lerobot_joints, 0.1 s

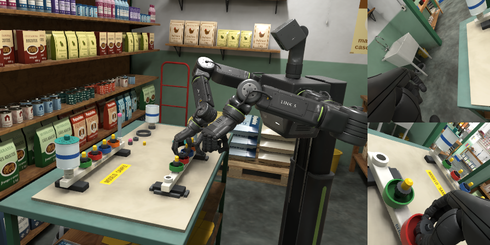R joints 107 14 -122 106 58 -65 108, 517 0 102, -1 0 -100, 100 -5 -1, 19, tips 12 20 104, 19 52 105, 4 52 105, -9 35 47, -18 35 43. L joints 102 77 -88 103 73 -74 39, 531 406 264, 0 0 -100, -98 -20 1, 28, tips 13 -11 90, 13 -67 92, 5 -37 62, -9 -34 55, -18 -33 50. Torso joints 753. Base. Camera 814 1207 598, -23 -93 -28, -97 23 5
{"right_j1.pos": 106.6, "right_j2.pos": 13.6, "right_j3.pos": -122.1, "right_j4.pos": 105.8, "right_j5.pos": 58.1, "right_j6.pos": -64.7, "right_j7.pos": 108.3, "right_grip.pos": 24, "right_thumb_x.pos": 12.5, "right_thumb_y.pos": 20.2, "right_thumb_z.pos": 104.1, "right_index_x.pos": 19.2, "right_index_y.pos": 51.6, "right_index_z.pos": 105.0, "right_middle_x.pos": 3.8, "right_middle_y.pos": 52.2, "right_middle_z.pos": 105.3, "right_ring_x.pos": -8.5, "right_ring_y.pos": 35.2, "right_ring_z.pos": 46.9, "right_little_x.pos": -18.3, "right_little_y.pos": 35.3, "right_little_z.pos": 42.8, "left_j1.pos": 101.8, "left_j2.pos": 76.9, "left_j3.pos": -87.5, "left_j4.pos": 103.4, "left_j5.pos": 73.2, "left_j6.pos": -73.8, "left_j7.pos": 39.2, "left_grip.pos": 35, "left_thumb_x.pos": 12.8, "left_thumb_y.pos": -11.3, "left_thumb_z.pos": 90.3, "left_index_x.pos": 13.3, "left_index_y.pos": -67.5, "left_index_z.pos": 91.8, "left_middle_x.pos": 5.2, "left_middle_y.pos": -36.7, "left_middle_z.pos": 61.9, "left_ring_x.pos": -8.6, "left_ring_y.pos": -34.1, "left_ring_z.pos": 55.1, "left_little_x.pos": -17.9, "left_little_y.pos": -32.8, "left_little_z.pos": 49.9, "t1.pos": 753.5, "forward.pos": 0.0, "left.pos": 0.0, "turn_left.pos": 0.0}

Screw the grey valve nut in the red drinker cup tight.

{"right_j1.pos": 107.5, "right_j2.pos": 1.4, "right_j3.pos": -123.7, "right_j4.pos": 94.4, "right_j5.pos": 76.5, "right_j6.pos": -80.5, "right_j7.pos": 133.9, "right_grip.pos": 5, "right_thumb_x.pos": 14.5, "right_thumb_y.pos": 41.2, "right_thumb_z.pos": 97.6, "right_index_x.pos": 18.2, "right_index_y.pos": 41.8, "right_index_z.pos": 101.8, "right_middle_x.pos": 4.1, "right_middle_y.pos": 39.1, "right_middle_z.pos": 98.9, "right_ring_x.pos": -8.8, "right_ring_y.pos": 35.0, "right_ring_z.pos": 47.1, "right_little_x.pos": -18.0, "right_little_y.pos": 35.3, "right_little_z.pos": 42.9, "left_j1.pos": 101.7, "left_j2.pos": 77.1, "left_j3.pos": -87.6, "left_j4.pos": 103.5, "left_j5.pos": 73.1, "left_j6.pos": -73.5, "left_j7.pos": 39.3, "left_grip.pos": 36, "left_thumb_x.pos": 12.2, "left_thumb_y.pos": -11.3, "left_thumb_z.pos": 90.2, "left_index_x.pos": 13.3, "left_index_y.pos": -67.6, "left_index_z.pos": 91.9, "left_middle_x.pos": 5.2, "left_middle_y.pos": -36.7, "left_middle_z.pos": 62.0, "left_ring_x.pos": -8.7, "left_ring_y.pos": -34.2, "left_ring_z.pos": 54.7, "left_little_x.pos": -17.6, "left_little_y.pos": -32.8, "left_little_z.pos": 49.2, "t1.pos": 755.0, "forward.pos": 0.0, "left.pos": 0.0, "turn_left.pos": 0.0}
